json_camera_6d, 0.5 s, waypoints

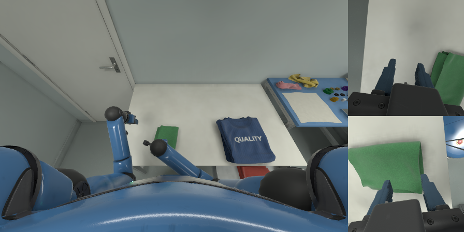R -62 205 731, 3 29 96, -12 95 -28, 56. L -271 41 770, 7 23 97, 100 -2 -7, 40. Base. Head 0 57. Camera 1632, 0 -54 -84
{"right": {"position": [-0.062, 0.205, 0.731], "rotation": [0.992, 0.105, -0.065, -0.119, 0.951, -0.285], "gripper": 0.056}, "left": {"position": [-0.271, 0.041, 0.770], "rotation": [-0.001, -0.974, 0.227, 0.997, -0.018, -0.071], "gripper": 0.040}, "base": [0.000, 0.000, 0.000], "head": [0.000, 0.999]}

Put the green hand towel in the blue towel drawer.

{"right": {"position": [-0.070, 0.251, 0.800], "rotation": [0.993, 0.099, -0.063, -0.114, 0.941, -0.318], "gripper": 0.056}, "left": {"position": [-0.271, 0.041, 0.770], "rotation": [-0.001, -0.974, 0.227, 0.997, -0.018, -0.070], "gripper": 0.040}, "base": [0.000, 0.000, 0.000], "head": [0.003, 1.000]}
